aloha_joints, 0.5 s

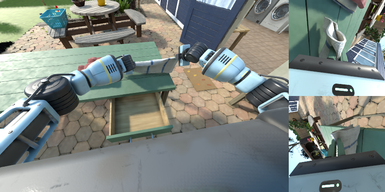R joints 84 47 -62 85 38 -52 -47, 714 -333 951, 78 0 -62, -62 -1 -78, 6. L joints 101 0 -95 51 34 -54 -16, 747 2 905, 77 0 -63, 63 0 77, 8. Torso joints 439. Base. Head -10 55. Camera 167 -13 1340, 57 -10 -82, -17 -98 0
[1.759, -0.004, -1.663, 0.886, 0.599, -0.934, -0.277, 0.07, 1.472, 0.817, -1.085, 1.483, 0.667, -0.909, -0.829, 0.05, 0.439, 0.000, 0.000, 0.000, -0.175, 0.959]

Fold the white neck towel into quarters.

[1.726, 0.003, -1.738, 0.922, 0.473, -0.914, -0.121, 0.08, 1.384, 0.839, -1.074, 1.528, 0.529, -0.830, -0.733, 0.06, 0.439, 0.000, 0.000, 0.000, -0.173, 0.959]
